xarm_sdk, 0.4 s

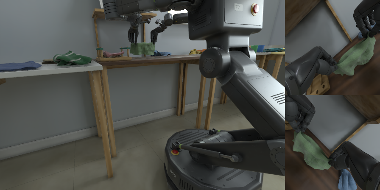R 682 11 909, 29 9 -95, 91 28 30, 0, tips 14 37 125, 20 50 126, 4 51 126, -12 47 122, -28 49 110. L 682 179 909, 29 -6 -96, -93 20 -30, 0, tips 17 -35 125, 21 -50 125, 3 -49 126, -13 -47 122, -27 -49 109. Base. Camera -452 625 848, 87 -38 -32, -41 -91 -3
right.set_servo_cartesian([682.2, 11.2, 908.9, 162.5, 0.0, 107.2])
right.set_gripper_position(0)
right.move_thumb(13.6, 36.8, 125.1)
right.move_index(20.3, 50.3, 125.6)
right.move_middle(3.5, 51.1, 125.5)
right.move_ring(-12.4, 47.3, 122.0)
right.move_little(-28.1, 48.8, 109.6)
left.set_servo_cartesian([681.7, 179.5, 909.1, -162.8, -0.1, -101.9])
left.set_gripper_position(0)
left.move_thumb(17.0, -34.9, 125.1)
left.move_index(21.2, -49.8, 125.5)
left.move_middle(3.4, -48.7, 125.9)
left.move_ring(-12.7, -46.7, 121.9)
left.move_little(-27.1, -49.0, 109.2)
base.move(0.0, 0.0, 0.0)

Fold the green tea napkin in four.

right.set_servo_cartesian([693.2, 11.3, 913.0, 157.9, 0.1, 107.3])
right.move_thumb(17.5, 62.4, 115.1)
right.move_index(19.5, 36.6, 120.3)
right.move_middle(4.0, 45.2, 122.7)
right.move_ring(-12.4, 48.0, 121.9)
right.move_little(-28.0, 48.8, 109.6)
left.set_servo_cartesian([692.1, 178.8, 914.0, -158.3, 0.2, -101.9])
left.set_gripper_position(1)
left.move_thumb(17.9, -60.1, 115.3)
left.move_index(19.5, -35.8, 119.8)
left.move_middle(4.9, -42.3, 122.0)
left.move_ring(-12.7, -46.6, 121.9)
left.move_little(-27.0, -48.9, 109.2)
base.move(0.1, 0.1, 0.0)
